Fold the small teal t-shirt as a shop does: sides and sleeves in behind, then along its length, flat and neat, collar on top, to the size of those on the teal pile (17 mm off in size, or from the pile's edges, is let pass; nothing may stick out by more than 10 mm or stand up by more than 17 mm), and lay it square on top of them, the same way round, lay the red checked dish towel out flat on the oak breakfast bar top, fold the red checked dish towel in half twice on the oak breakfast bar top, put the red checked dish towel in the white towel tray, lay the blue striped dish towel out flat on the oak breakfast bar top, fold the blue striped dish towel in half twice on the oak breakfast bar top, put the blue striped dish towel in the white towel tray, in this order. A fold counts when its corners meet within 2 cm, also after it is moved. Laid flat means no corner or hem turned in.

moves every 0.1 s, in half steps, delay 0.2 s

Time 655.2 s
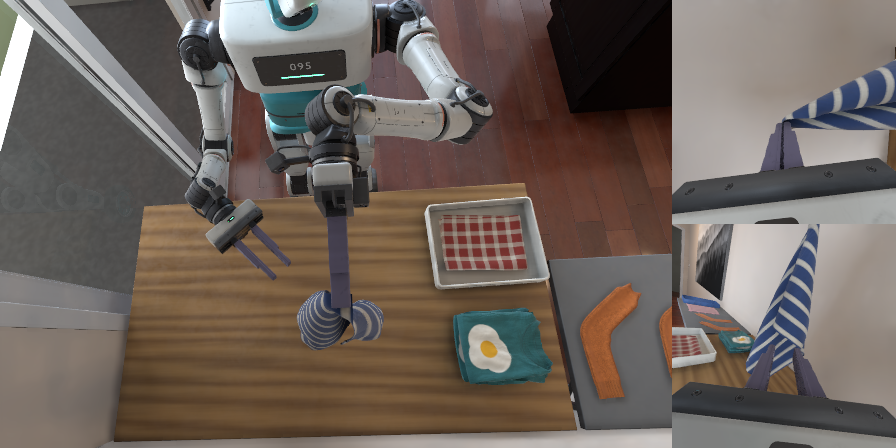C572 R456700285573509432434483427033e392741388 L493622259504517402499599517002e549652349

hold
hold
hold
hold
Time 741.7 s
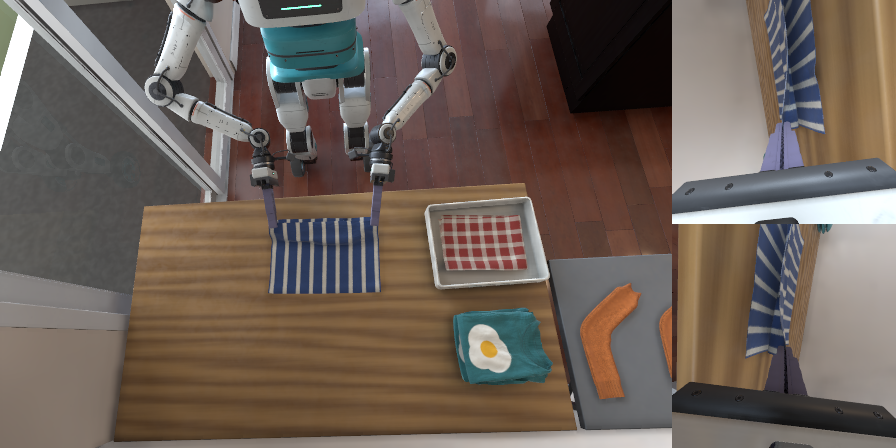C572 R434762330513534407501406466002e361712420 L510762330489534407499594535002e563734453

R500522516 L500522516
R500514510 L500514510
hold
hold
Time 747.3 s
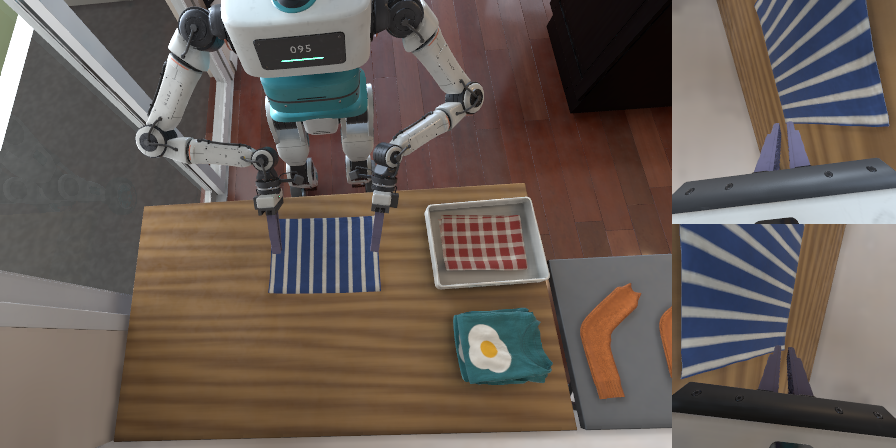C572 R439756309504557418503418443012e363710377 L510756310487557419509582557012e576726413

R500504500507510496500 L498504500507512492503
R502508502516518490503 L496508501513522487500
R505510503520520489500 L496510501515526484500
R502510502520522489500 L495510503515528484500
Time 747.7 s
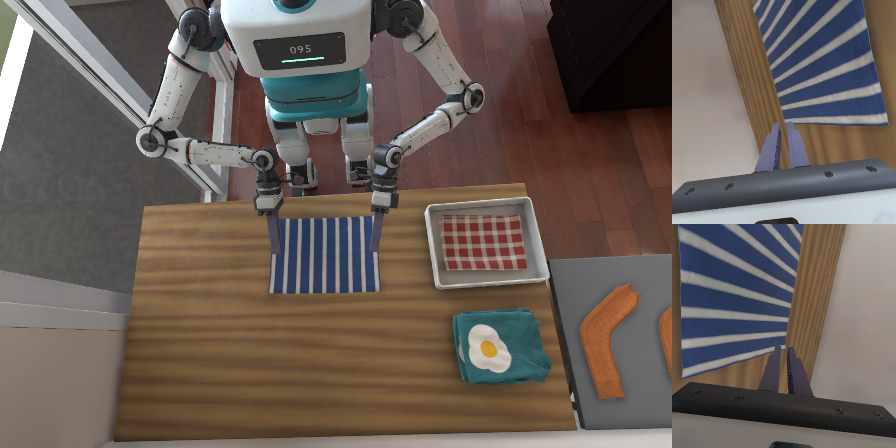C572 R439757309502559419500419441012e364711377 L510756310485559421513580558012e577725411

R500508502518522490495 L492508502515526484495
R502508502518522490500 L494510501515526484500
R502510502520522489500 L494508501515528484500
R502508502520522489500 L494508501517526484500
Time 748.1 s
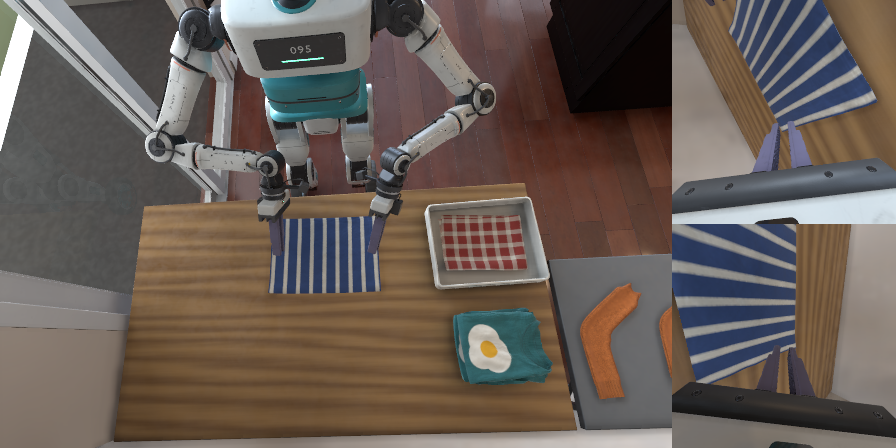C572 R440759309495570429483430431015e370713374 L509759310479570432535571562015e580718404

R502508502518520490500 L492510502517526484500
R500510502518520490500 L492510502515526484500
R500510502519522492500 L497510503515526484500
R502508502519522492500 L496510501515526484500
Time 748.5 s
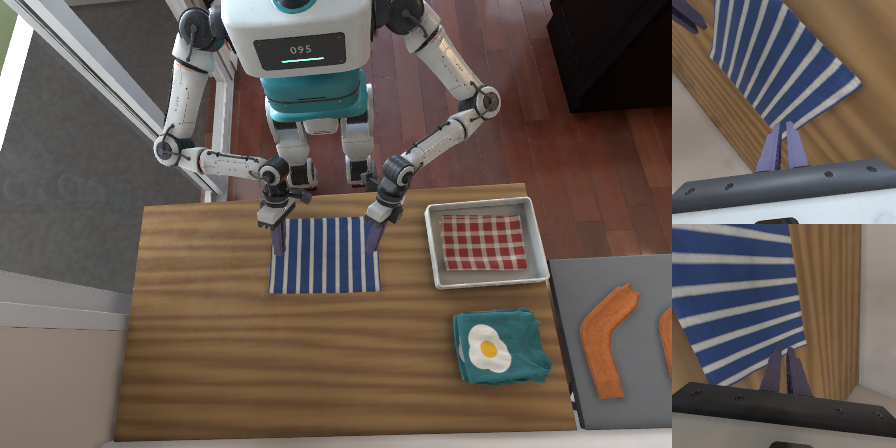C572 R440761310490582444464444425010e376714371 L507761310475581448558556559010e579712394

R502508502518522490503 L494510501515526484503
R500510502518522490503 L492508502515526482500
R502510502518520490503 L493508504515526484500
R502508500520520489503 L494508501515526484497
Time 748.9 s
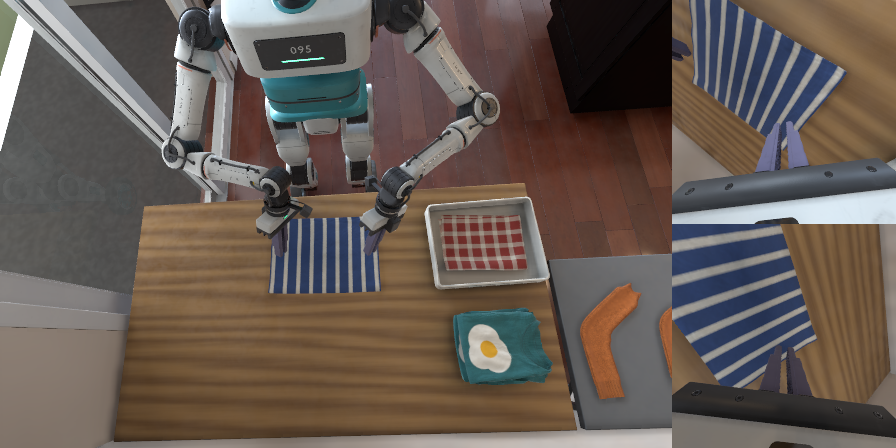C572 R440763310488589456449457426010e380715369 L506763311476589460573543553010e577709389

R502508502520522489495 L496510501515526484500
R500510502518522490500 L494510501515526484494
R500510502518522490500 L494510501515526482500
R502510502518522490500 L494508501515526482500
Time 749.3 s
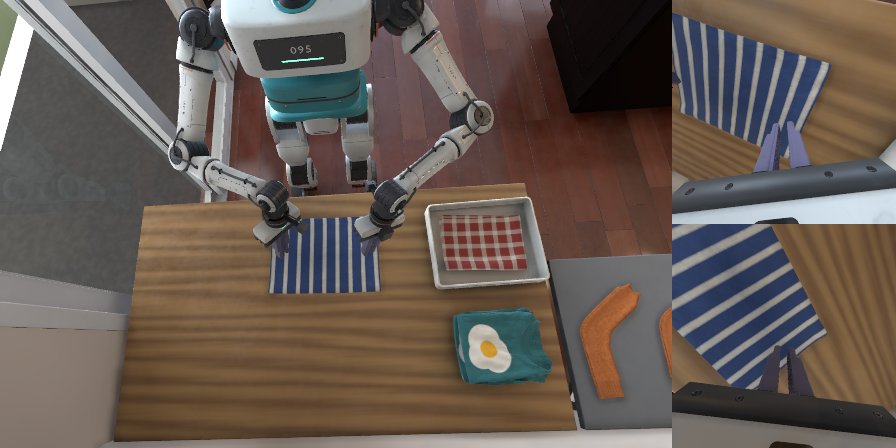C572 R441765311490596474432475431006e386715368 L505765311482596477589526538005e569705378

R502508502518520490500 L494508501515526484500
R502508502518520490500 L495510503515526484500
R500510502518522490500 L494510501515526484500
R502512502516520490500 L496512501513524485500
